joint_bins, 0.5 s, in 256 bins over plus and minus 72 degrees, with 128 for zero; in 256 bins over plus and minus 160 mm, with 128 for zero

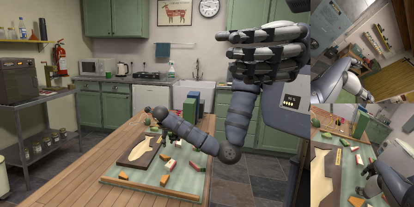R joints 19 -9 49 111 -66 -115 96, 257 -495 898, 1 -18 -98, -98 -20 2, 22, tips 15 21 125, 15 72 125, 6 43 74, -10 40 66, -21 39 59. L joints 57 14 -32 128 -2 -95 129, 572 79 1370, 77 -63 -1, -63 -77 12, 96, tips 15 12 123, 21 -106 124, 4 -106 125, -13 -107 122, -28 -104 102. Torso joints 774. Base. Camera 826 288 1358, -51 -82 -26, -85 53 1

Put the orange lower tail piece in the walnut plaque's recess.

162 131 157 105 102 128 97 58 128 128 128 128 128 128 128 128 128 128 128 128 128 128 128 128 128 128 128 128 128 128 255 128 128 128 128 128 128 128 128 128 128 128 128 128 128 128 128 128 128 128
